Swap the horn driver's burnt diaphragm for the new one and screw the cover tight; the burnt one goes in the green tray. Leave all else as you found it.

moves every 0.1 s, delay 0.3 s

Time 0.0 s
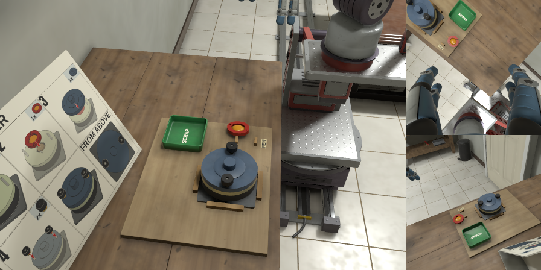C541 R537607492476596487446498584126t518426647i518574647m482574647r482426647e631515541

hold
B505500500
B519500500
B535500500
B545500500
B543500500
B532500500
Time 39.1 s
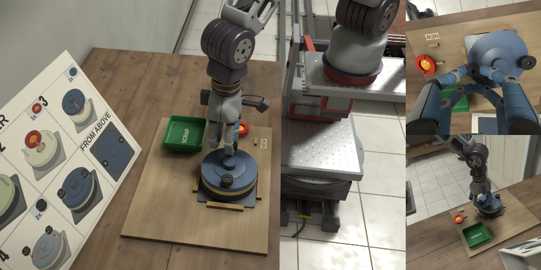C541 R509653419500600500484500401019t519482647i518518647m482506642r482494642e563533470

R500496498500485500500i500481493m500496498r500504498
R499493499t500511496
R499489500500499500500i500482493m500497498
R499486500t500510496r500503498
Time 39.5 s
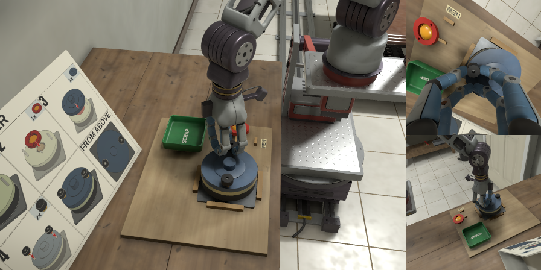C541 R509653417500600500540500408019t519483646i518518647m482506643r482494643e563534468

R499486500t500509497i500483493m500498499r500502499
R499491501t500495503i500503501m500508504r500491504
Ri500510504r500491504
hold
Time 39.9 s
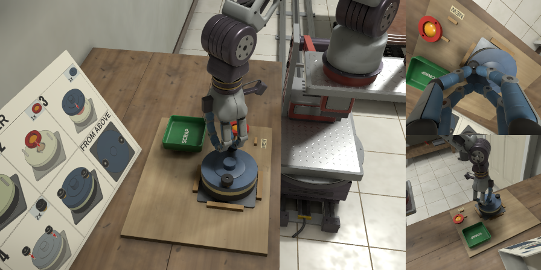C541 R509649417500600500542500409000t519492643i518507643m482507642r482494642e564533469

hold
Rt500499500
R501500500500501500500t500498499i500502500m500502500r500498500
R501500500500508500500t500495499i500505500m500505500r500495500
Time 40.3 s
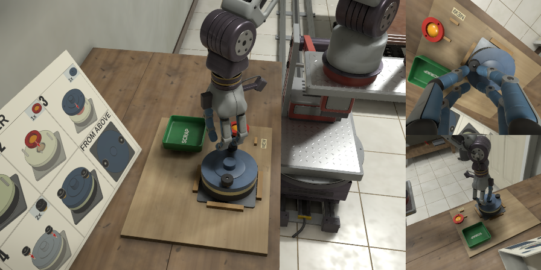C541 R508647417500600500542500409013t519485647i518515646m482514646r482485646e565532470

R500501501500518500500t500494500i500506500m500506500r500494500
R500501504500535500500m500505500
R500501508500550500500
R501500509500559500500
R502500509500561500500
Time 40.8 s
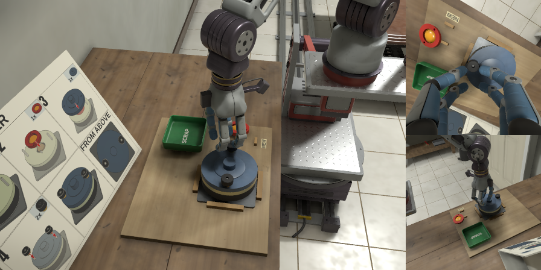C541 R509647417500600500526500403023t519480646i518519646m482519646r482481646e565532470

R504499508500561500500
R506499507501560500500
R507500505501560500500
R508500504501561500500
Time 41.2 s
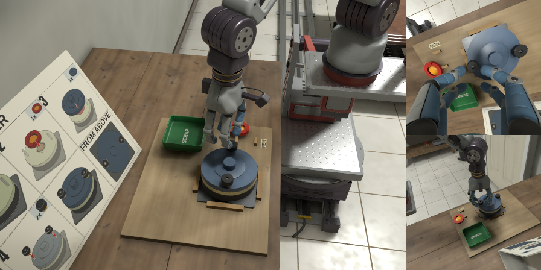C541 R509647421500600500447500415026t519479647i518521646m482521646r482479646e566531472

R509500502500561500500
R509500500500561500500
R509500498500561500500
R508500496501561500500
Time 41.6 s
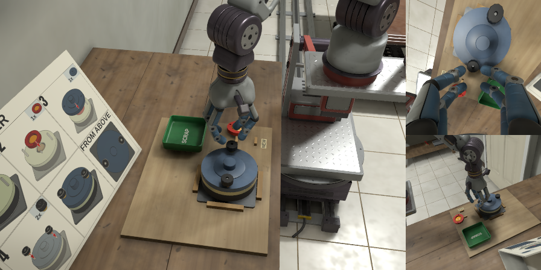C541 R512647423500600500401500485026t519479647i518521646m482521646r482479646e567529473

R507500494501561500500
R506500493501561500500
R505500492500560500500
R503500491500560500500
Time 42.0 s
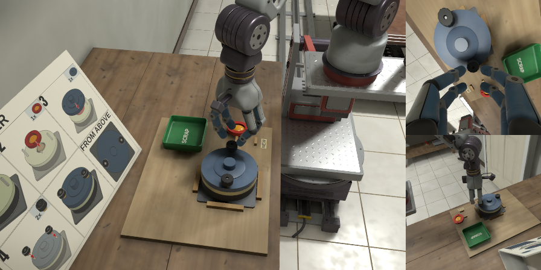C541 R516647422500600500425500566026t519479647i518521646m482521646r482479646e569528474

R500500491501561500500
R499500492501559500500
R498500494500545500500
R499501496500529501500
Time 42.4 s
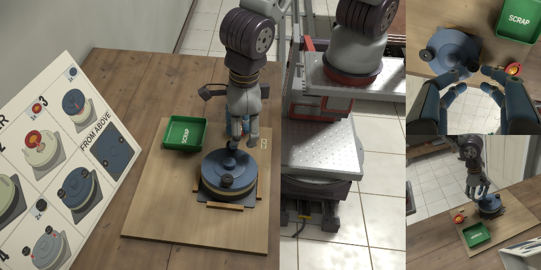C541 R517647418500600500500500600026t519479647i518521646m482521646r482479646e570529472

R499505498500515500500
R500510499
R500513500
R500513500
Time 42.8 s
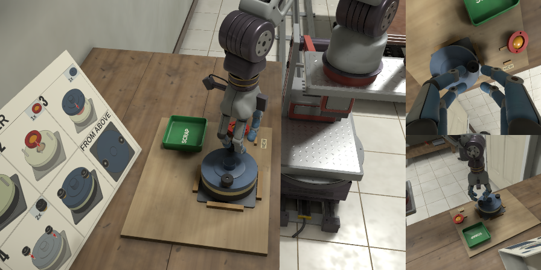C541 R517648416500600500554500584026t519479647i518521646m482521646r482479646e569530470

R500508500
hold
hold
hold
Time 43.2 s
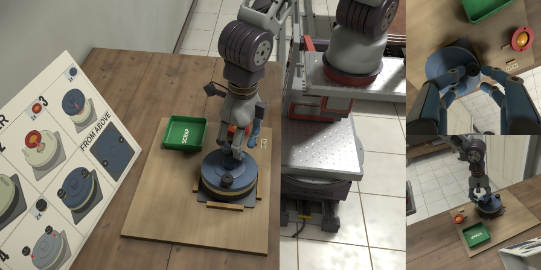C541 R517652416500600500556500583026t519479647i518521646m482521646r482479646e568531469

Rt500503500i500497500m500497500r500503500
Rt500505500i500496500m500496500r500505500
Ri500496500m500496500
R500501501t500501500i500499500m500499500r500501500
Rt500506497i500491497m500492497r500507497
R500501501500498500500t500512494i500483493m500484493r500515493
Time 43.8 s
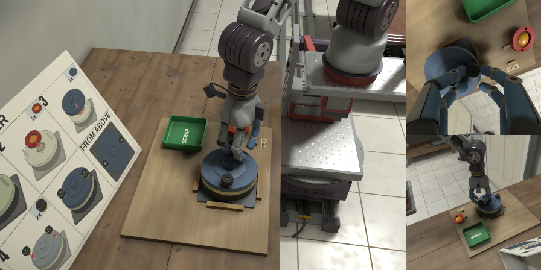C541 R517653416500600500556500583022t519481647i518519647m482518646r482482646e567532468

R500500501500492500500t500517493i500478491m500480491r500520491
R501500503500483500500i500479491
R502499506500466500500t500516494i500478491m500490496r500510496
R502499508500450500500
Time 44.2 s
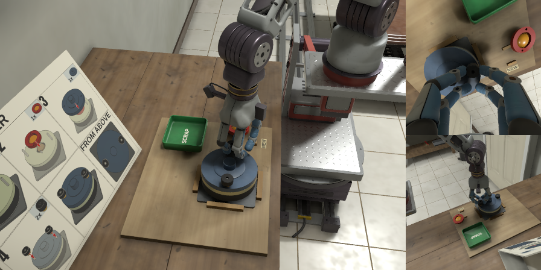C541 R517653416500600500554500584019t519482646i518517646m482508642r482492642e567532468

R500499509500441500500
R498499509500439500500t500517493i500479491
R496499509499439500500
R495499508499439500500
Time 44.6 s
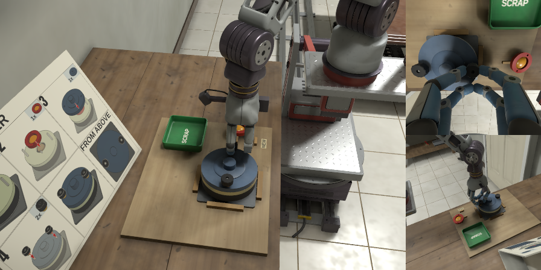C541 R517653419500600500503500600018t519482646i518517646m482506642r482494642e568531469

R493499507499439500500
R492499505500440500500
R491499503500440500500
R491500501500439500500
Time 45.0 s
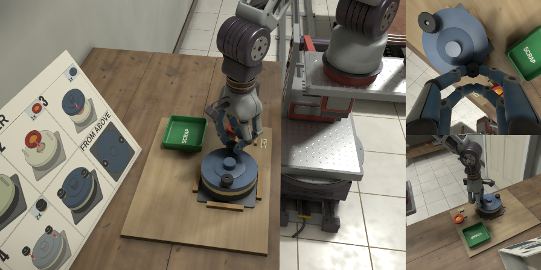C541 R516653422500600500426500567018t519482646i518517646m482506642r482494642e568530471

R491500500499439500500
R491500498499439500500
R492500496500439500500
R493500494500439500500
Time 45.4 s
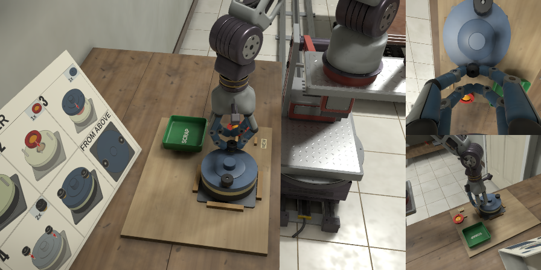C541 R512653423500600500401500488018t519482646i518517646m482506642r482494642e566531472

R495500492500440500500
R496500492499440500500
R498500491499439500500
R500499491500442500500
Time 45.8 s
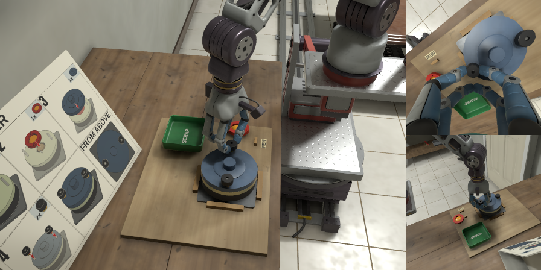C541 R509652421500600500445500417018t519483646i518517646m482506642r482494642e564532471

R501500493500455500500
R501499496500470500500
R500497498500485500500
R500494500
